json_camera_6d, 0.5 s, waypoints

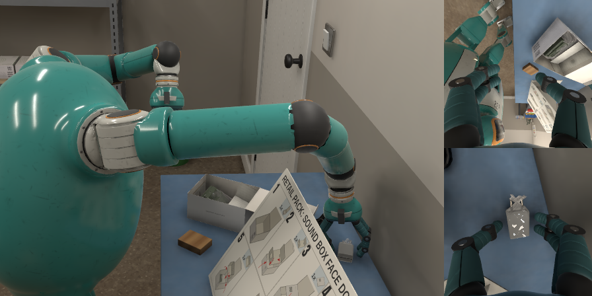R 305 248 1326, 15 90 42, 95 -2 -31, 52, tips 0 -35 145, 12 35 146, -12 35 147. L -146 -14 1424, 0 100 2, 100 0 9, 59, tips 0 39 145, 12 -38 146, -12 -38 147. Base. Camera 834, 4 -89 -46
{"right": {"position": [0.305, 0.248, 1.326], "rotation": [0.267, -0.442, 0.857, 0.952, -0.020, -0.306], "gripper": 0.052, "thumb": [0.000, -0.035, 0.145], "index": [0.012, 0.035, 0.146], "middle": [-0.012, 0.035, 0.147]}, "left": {"position": [-0.146, -0.014, 1.424], "rotation": [-0.085, -0.019, 0.996, 0.996, -0.004, 0.085], "gripper": 0.059, "thumb": [0.000, 0.039, 0.145], "index": [0.012, -0.038, 0.146], "middle": [-0.012, -0.038, 0.147]}, "base": [0.000, 0.000, 0.000]}

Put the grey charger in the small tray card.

{"right": {"position": [0.306, 0.253, 1.327], "rotation": [0.268, -0.439, 0.858, 0.951, -0.025, -0.309], "gripper": 0.038, "thumb": [0.000, -0.028, 0.145], "index": [0.012, 0.026, 0.146], "middle": [-0.012, 0.026, 0.147]}, "left": {"position": [-0.144, -0.014, 1.424], "rotation": [-0.086, -0.019, 0.996, 0.996, -0.003, 0.086], "gripper": 0.060, "thumb": [0.000, 0.039, 0.145], "index": [0.012, -0.038, 0.146], "middle": [-0.012, -0.038, 0.147]}, "base": [0.000, 0.000, 0.000]}
